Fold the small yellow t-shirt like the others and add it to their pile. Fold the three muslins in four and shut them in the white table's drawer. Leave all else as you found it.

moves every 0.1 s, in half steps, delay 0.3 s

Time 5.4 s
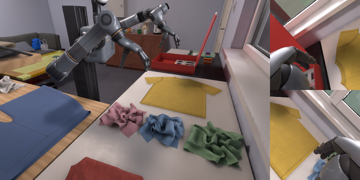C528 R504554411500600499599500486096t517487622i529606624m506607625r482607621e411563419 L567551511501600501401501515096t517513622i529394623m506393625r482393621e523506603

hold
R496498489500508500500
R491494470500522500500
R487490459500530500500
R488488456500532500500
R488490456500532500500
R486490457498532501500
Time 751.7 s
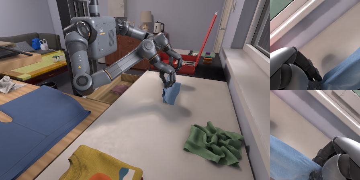C528 R548585423507600497591493459000t515544621i524555624m506556624r487551621e445575403 L572585479507600497409507540000t516457622i524445625m506445624r487450621e534549580

R484514508 L484514508
R481516507 L482516509
R483514506501500502500 L481516507501500502500
R484516508 L483514506
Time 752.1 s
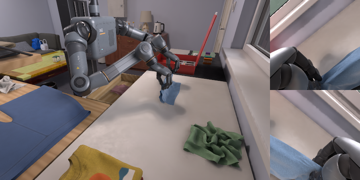C528 R544588425506600498591494459000t515544621i524555624m506556624r487551621e441577404 L569588480506600498409506540000t516457622i524445625m506445624r487450621e533551582

R484516508 L484514508
R484514508e484500496 L484516508
R482514509 L484516508501500502500
R484514508499500503500 L484516508
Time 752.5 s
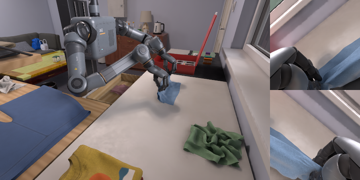C528 R540592427505600498591495459000t515544621i524555624m506556624r487551621e437578404 L565591482505600498409505540000t516457622i524445625m506445624r487450621e531552584

R484516508 L484514508
R484516508 L484514508
R481514507 L482516509501500502500
R481514507501500502500 L482516509e495500508
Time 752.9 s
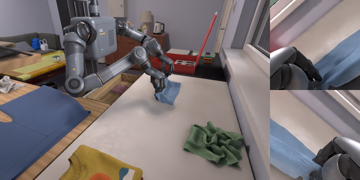C528 R537595428504600498591496459000t515544621i524555624m506556624r487551621e434578404 L561595484504600499409505540000t516457622i524445625m506445624r487450621e530554586

R484514508 L484514508
R485514507 L485512507
R485512507501500502500 L485512507501500502500
R483508506 L484512508
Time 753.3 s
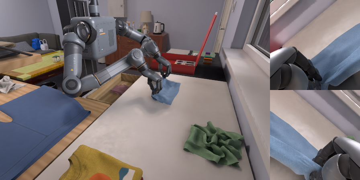C528 R533598430503600498591496459000t515544621i524555624m506556624r487551621e430579405 L557598485504600499409504540000t516457622i524445625m506445624r487450621e528554587

R483508506501500502500 L484510508501500502500
R484510508 L484510508
R485510507501500502500 L485510507
L490506503
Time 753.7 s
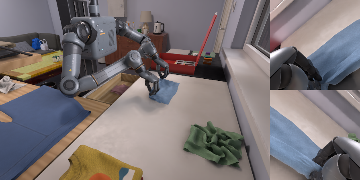C528 R529600432502600499591497459000t515544621i524555624m506556624r487551621e427580405 L554601487503600500409503540000t516457622i524445625m506445624r487450621e527556589

hold
R500500500
hold
R498500501
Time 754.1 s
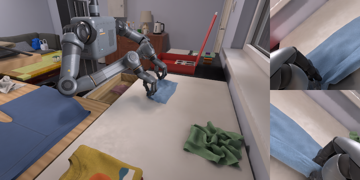C528 R527602432502600499591498459000t515544621i524555624m506556624r487551621e425580406 L552602488502600500408502540000t516457622i524445625m506445624r487450621e526556590

R494500501 L495500503501500502500
R489500504 L489500504499500503500
R487500506501500502500 L487500506499500503500
R487500506 L487500506
R487500506 L487502506501500502500
R487500506501498502500 L489502504
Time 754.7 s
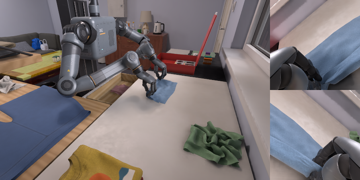C528 R526602433502600499591498459000t515544621i524555624m506556624r487551621e424580406 L550602488501600500408501540000t516457622i524445625m506445624r487450621e525556590

R492500502 L493500504501500502500
hold
hold
hold
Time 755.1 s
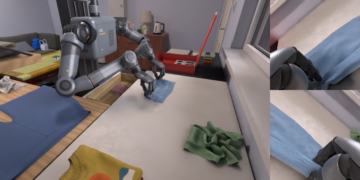C528 R523602434500600500592500460000t515544621i524555624m506556624r487551621e422580406 L547603489500600500408500540000t516457622i524445625m506445624r487450621e525557591

R498504501500502504500 L500504500502500503500
R498508501502502508500 L500508500501500506500
R498506501t505521491i499485494m500492497r500501500 L500506500t504478489i499516493m500508496r500498500
R498500501t503504498i500496498m500498499r499506500 L498502501501500502500t502494498i500506498m500502499r500494500
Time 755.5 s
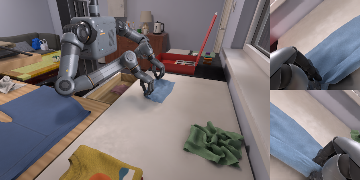C528 R523602434499600500592501460000t515544621i524555624m506556624r487551621e422580406 L547603490499600501408498540000t516457622i524445625m506445624r487450621e525557591

R495500503t502492502i500503500m500503500r499508500 L494500501t501508502i500497500m500496500r499492500
R495500503t501491502m500502500 L494500501m500497500
R496500500499500503500t501487503i501507501m500506501r499506500 L495500503t501512502i501493500m500493500r499493500
R496500500t500493501i500504501m500504501 L497498502t500506501i500497500m500498500r500497500
